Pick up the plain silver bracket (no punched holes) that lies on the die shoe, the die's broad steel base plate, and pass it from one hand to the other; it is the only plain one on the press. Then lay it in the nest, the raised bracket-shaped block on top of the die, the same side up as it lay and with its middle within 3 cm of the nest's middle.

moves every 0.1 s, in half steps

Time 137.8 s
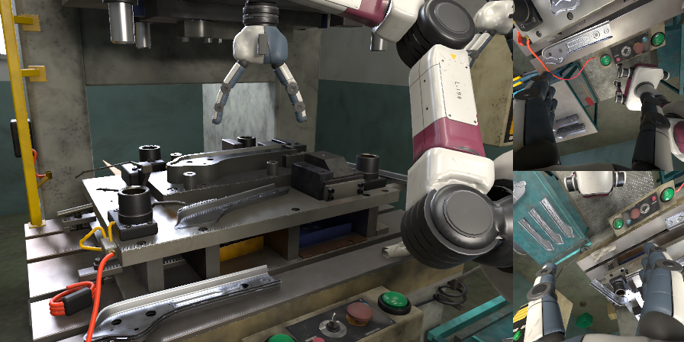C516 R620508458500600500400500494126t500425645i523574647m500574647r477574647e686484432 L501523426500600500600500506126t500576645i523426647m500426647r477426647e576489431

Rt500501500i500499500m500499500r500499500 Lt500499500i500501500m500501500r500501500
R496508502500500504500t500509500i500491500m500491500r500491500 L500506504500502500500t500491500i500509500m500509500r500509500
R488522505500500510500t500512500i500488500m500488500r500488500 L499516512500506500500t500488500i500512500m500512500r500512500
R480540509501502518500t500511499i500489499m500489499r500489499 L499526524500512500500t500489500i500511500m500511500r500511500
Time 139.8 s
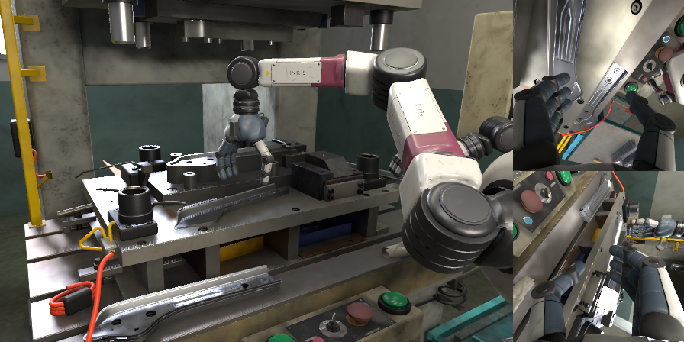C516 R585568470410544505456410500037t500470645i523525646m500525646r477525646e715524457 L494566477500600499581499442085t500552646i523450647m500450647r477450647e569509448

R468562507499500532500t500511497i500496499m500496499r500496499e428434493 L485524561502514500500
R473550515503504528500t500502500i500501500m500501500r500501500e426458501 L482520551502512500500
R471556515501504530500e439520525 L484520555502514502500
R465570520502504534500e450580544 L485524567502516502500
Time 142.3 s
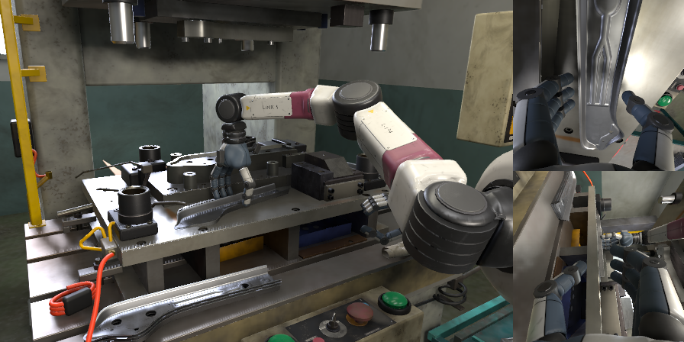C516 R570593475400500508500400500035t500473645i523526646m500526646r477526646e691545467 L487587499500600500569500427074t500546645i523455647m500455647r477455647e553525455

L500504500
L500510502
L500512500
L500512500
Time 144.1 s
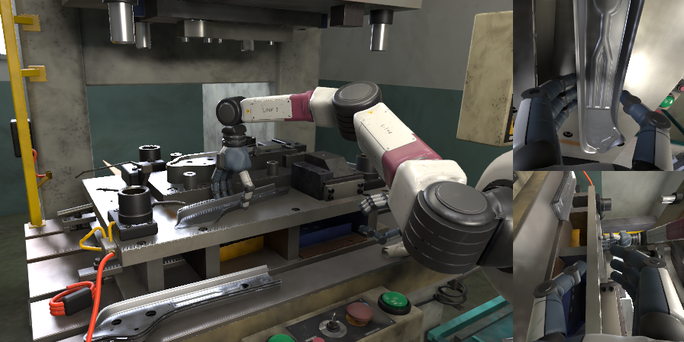C516 R569593475400500508500400500035t500473645i523526646m500526646r477526646e690545467 L487589499500600500568500427060t500540645i523462647m500462647r477462647e553525455

R494498500 Lt500485497i500508499m500509499r500509499
R494498502 Li500507499
R494498502 Lt500487498i500508499m500508499r500508499
R494500502 Li500507499
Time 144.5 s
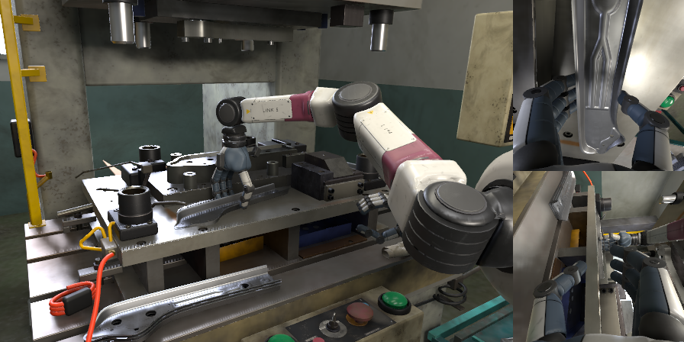C516 R567593476400500508500400500035t500473645i523526646m500526646r477526646e689545467 L487590499500600500568500427053t500536644i523465646m500465646r477465646e553525455

R492500502 L504498496500506500500t500488498r500507499
R492500500 L510498490500514500500t500489498i500506499m500507499
R492498500 L517498483500522500500t500490498m500506499r500506499
R494498500 L521498479498528500500i500505499
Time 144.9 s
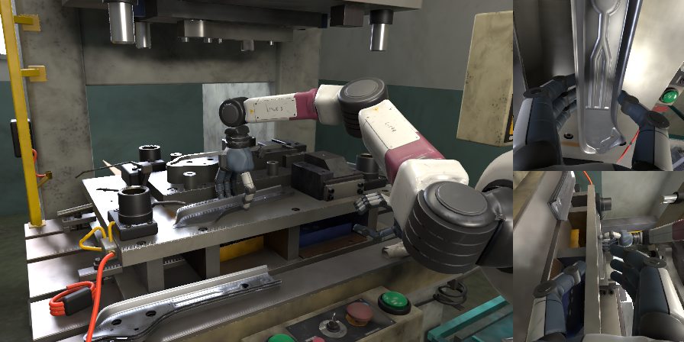C516 R566593476400500508500400500035t500473645i523526646m500526646r477526646e688545467 L489590497500600500561500421053t500536645i523465646m500465646r477465646e556523455

R494498502 L523498477498532500500t500491499
R494500502 L525498475500534500500
R494500502 L527498475500534500500r500505500e534486496
R494498500 L525498475500534500500i500505500
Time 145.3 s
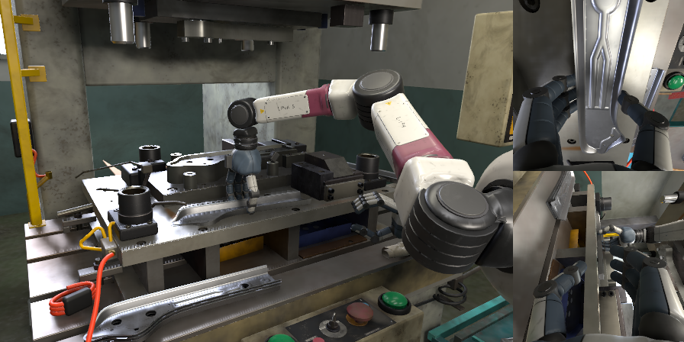C516 R564593477400500508500400500035t500473645i523526646m500526646r477526646e686545467 L495590491500600500537501407053t500536645i523465646m500465646r477466647e563519454

R494498500 L525498475498534500500
R494498500 L525498475498534500500
R496500500 L525498475500534500500
R496500500 L525498475500534498500
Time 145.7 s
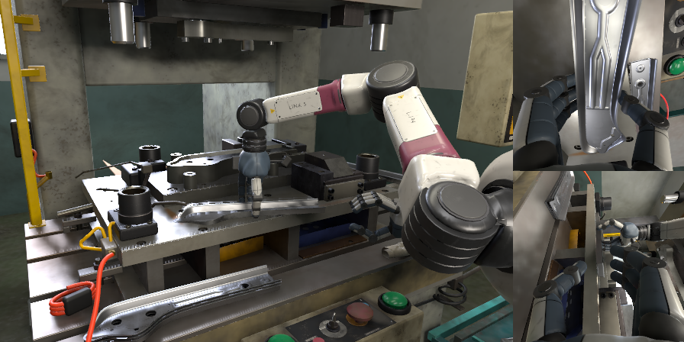C516 R563592477400500508500400500035t500473645i523526646m500526646r477526646e685545467 L500590486500600501513501401053t500536645i523465647m500465646r477466647e569515452

R496500500 L523498475498532498500t500492498m500505499
L519498479498530500500t500492499i500504499m500505500
R498500502 L515498485500522500500e520492493
L512498489500514500500
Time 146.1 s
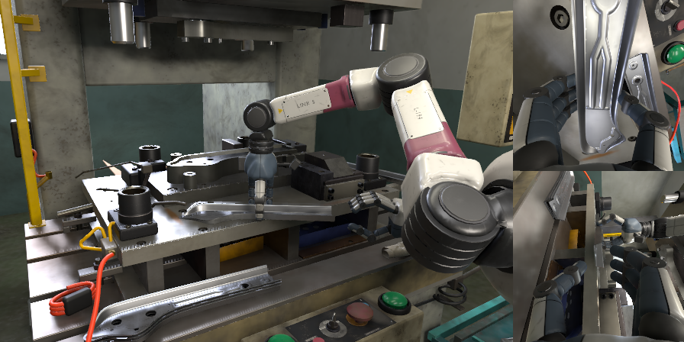C516 R562592477400500508500400500035t500473645i523526646m500526646r477526646e685546467 L504590482500600500494500400053t500536645i523465647m500465647r477466647e573512449

R498500500 L506498494500508500500
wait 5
L500496500
hold
hold
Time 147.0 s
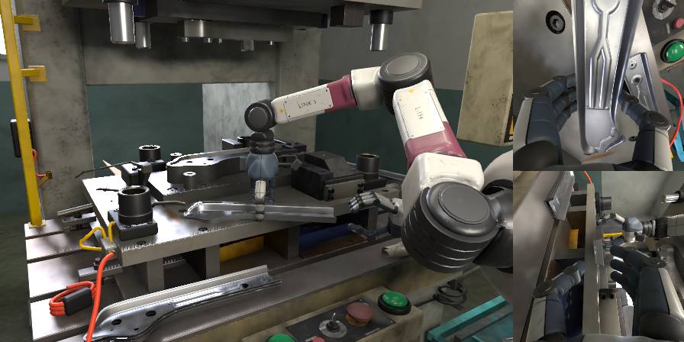C516 R562592477400500508500400500035t500473645i523526646m500526646r477526646e684546468 L504589482500600500491500400054t500537645i523465647m500465647r477465647e574511449

Lt500496500i500502500m500502500r500502500
Lt500500499i500501500m500501500r500501500
Lt500501500i500498500m500499500r500499500
Lt500503500i500497500m500497500r500497500
Lt500503500i500496500m500496500r500496500
Lt500506500i500494500m500493500r500493500
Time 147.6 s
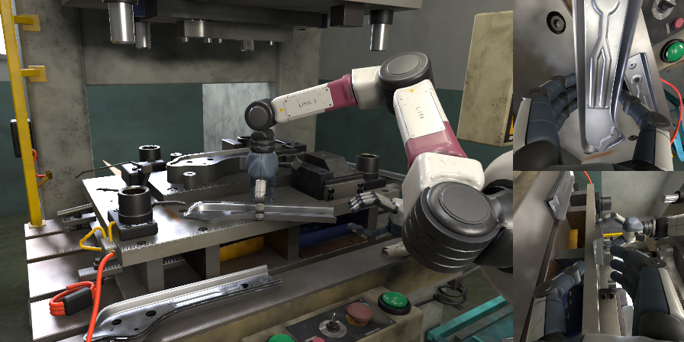C516 R562592477400500508500400500035t500473645i523526646m500526646r477526646e685546467 L504589482500600500491500400060t500540645i523462647m500462647r477462647e574511449

hold
hold
hold
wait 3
L500492500
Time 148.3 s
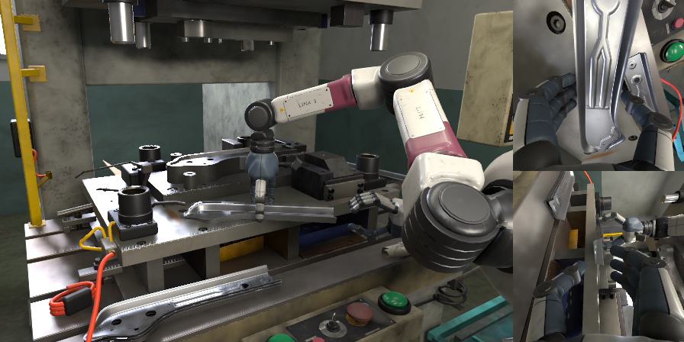C516 R562592477400500508500400500035t500473645i523526646m500526646r477526646e684546468 L504589482500600500491500400069t500544645i523458647m500457647r477458647e574511449

L500480500
L500464500
L500448500
L500442500
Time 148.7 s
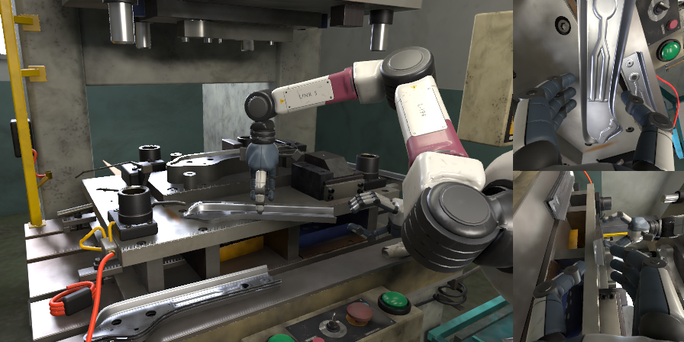C516 R562592477400500508500400500035t500473645i523526646m500526646r477526646e684546468 L504582482500600500492500400069t500544645i523458647m500457647r477458647e574508447

L500442500e504486490
L500452500
L500464500
L500478500
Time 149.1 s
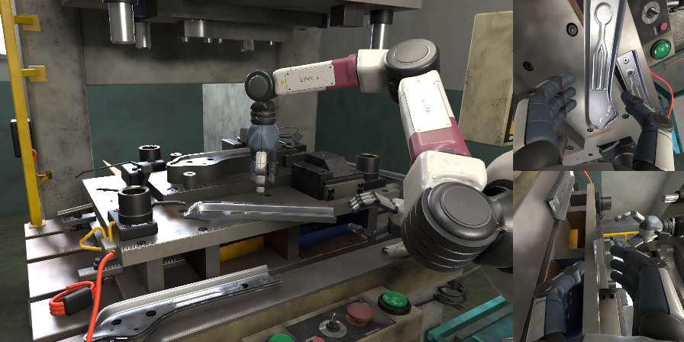C516 R562593477400500508500400500035t500473645i523526646m500526646r477526646e684546467 L504572482500600500491500400069t500544645i523458647m500457647r477458647e575505445

L500490500
hold
hold
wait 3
L500502500
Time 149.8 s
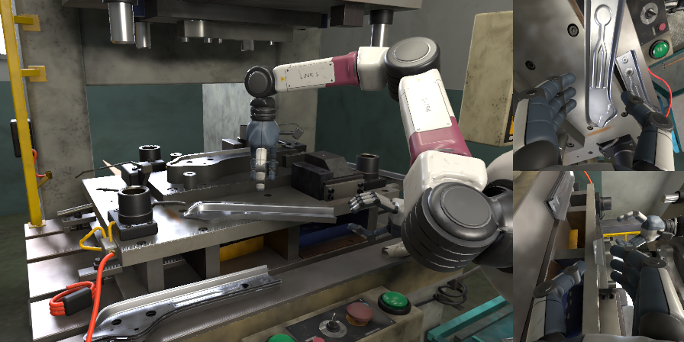C516 R562592477400500508500400500035t500473645i523526646m500526646r477526646e684546467 L504570482500600500491500400069t500544645i523458647m500457647r477458647e574504445

hold
hold
hold
R482500501
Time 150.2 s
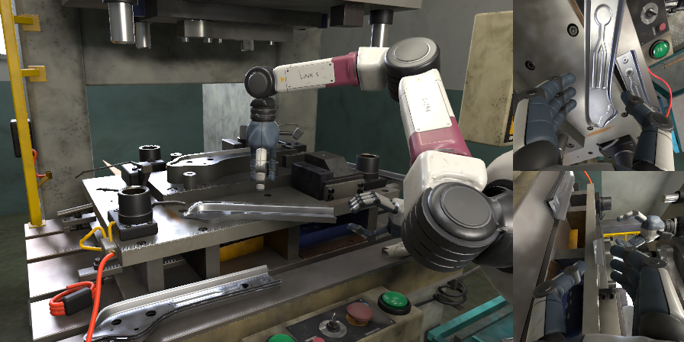C516 R562592477400500508500400500035t500473645i523526646m500526646r477526646e684546467 L504571482500600500492500400069t500544645i523458647m500457647r477458647e574504445

R460500502
R442500503
R434500505498500498500
R432500505
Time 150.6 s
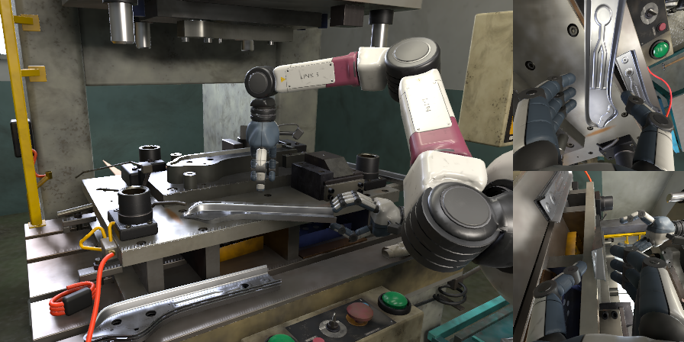C516 R549592478400500508500400500035t500473645i523526646m500526646r477526646e675547467 L504571482500600500491500400069t500544645i523458647m500457647r477458647e575504445

R434500505500500500500
R434500505
R436500505
R448500504e457518490
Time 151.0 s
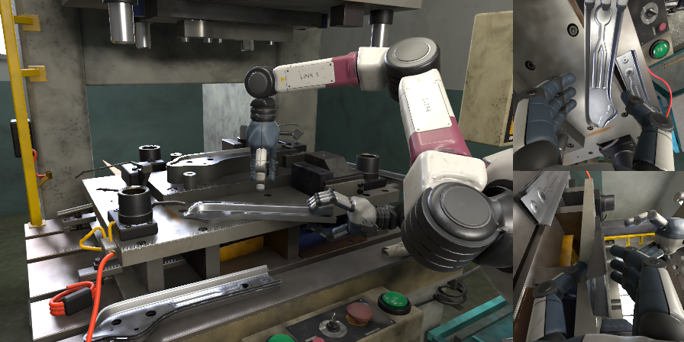C516 R535592478400500507500400500035t500473645i523526646m500526646r477526646e662550465 L504571482500600500491500400069t500544645i523458647m500457647r477458647e575504445

R462500504
R480500503
hold
R500500500
hold
